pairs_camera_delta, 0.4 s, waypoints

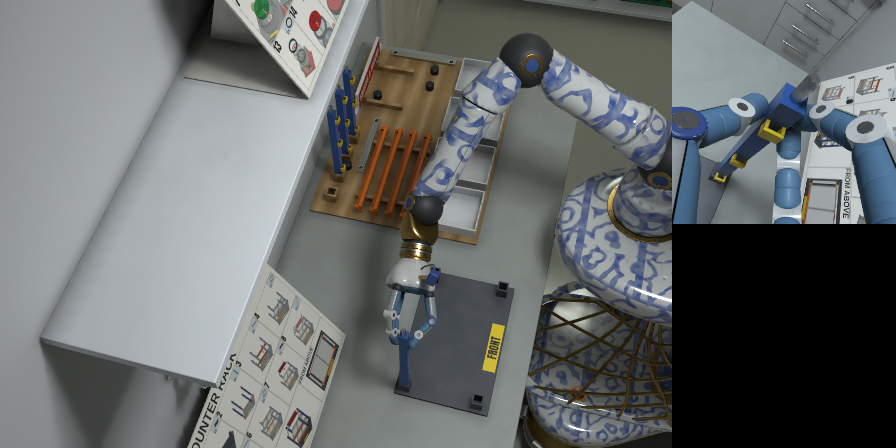R 120 213 1590, -18 97 -14, -97 -15 19, 13, tips 0 -21 147, 8 8 145, -7 8 144. Base. Camera 1684, -8 -54 -84

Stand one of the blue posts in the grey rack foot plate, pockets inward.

position x=+0 y=+0 z=+0 grip=+15 thumb thumb_x=+0 thumb_y=-6 thumb_z=-1 index index_x=+12 index_y=+4 index_z=+0 middle middle_x=-11 middle_y=+4 middle_z=+0 | base forward=+0 left=+0 turn_left=+0.0
